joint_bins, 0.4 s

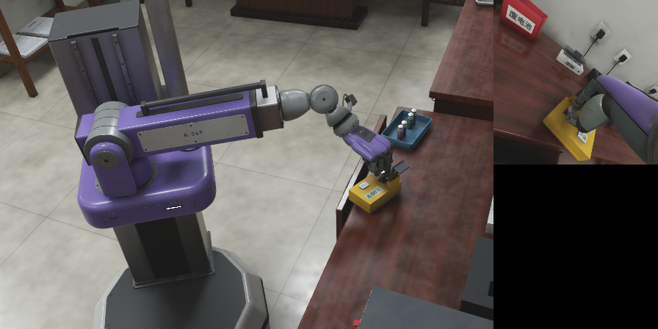R joints -85 94 31 -34 -58 49, 192 625 59, 14 14 -98, 69 69 20, 0, tips 16 36 123, 16 62 122, 7 33 70, -8 28 65, -17 31 57. Torso joints 500. Camera 1146 284 990, -75 2 -66, 13 98 -12

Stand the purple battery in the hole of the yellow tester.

124 147 132 123 106 130 25 128 119 128 128 135 129 128 128 132 128 128 131 128 128 131 128
